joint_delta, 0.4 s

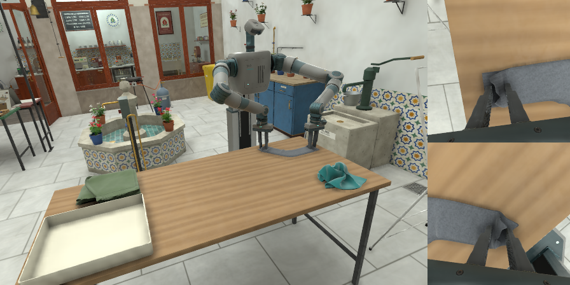R joints 80 29 -122 122 -123 64 -20, 428 -114 18, 4 3 -100, -83 -56 -5, 30. L joints 73 33 -103 95 74 -67 68, 583 160 19, 0 -5 -100, 2 -100 5, 27. Torso joints 787. Base. Camera 1775 -960 728, -87 31 -39, 37 93 -7

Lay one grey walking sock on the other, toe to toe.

R501509493518489503511518 L501512501503503501491515 B500500500
